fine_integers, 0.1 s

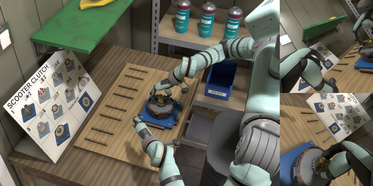R 411 -150 97, -1 0 -100, 99 16 -1, 33, tips 13 16 104, 20 62 105, 5 62 105. L 430 52 116, 36 -54 -76, -72 36 -60, 33, tips 13 -8 92, 13 -70 92, 6 -37 62. Base. Camera 155 795 1043, 26 -69 -68, -94 -35 0
41135,-14998,9737,-20267,-23928,125,3325,1276,1593,10425,1956,6160,10492,534,6196,10495,43013,5227,11587,-13801,25376,-10667,3293,1305,-786,9179,1307,-7028,9228,550,-3652,6196,0,0,0

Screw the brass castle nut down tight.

41189,-15030,9722,-15765,-27097,32,2258,1297,2213,10437,1957,5730,10541,534,5815,10538,42983,5153,11600,-13798,25376,-10650,3309,1307,-712,9180,1303,-6978,9239,552,-3653,6207,-1,-17,-3
